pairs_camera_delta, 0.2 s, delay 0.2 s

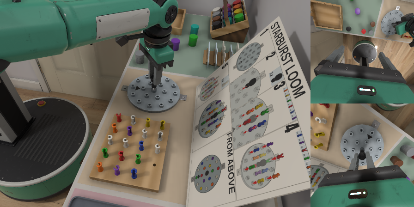R -2 -77 668, -4 68 74, -46 -67 59, 22. L -52 -419 635, -4 68 73, -22 71 -67, 110. Camera 1302, 4 -68 -73

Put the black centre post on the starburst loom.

R: position x=+0 y=+5 z=+5 grip=-22 | L: position x=+0 y=+0 z=+0 rotation rx=+0.0 ry=+0.0 rz=+0.0
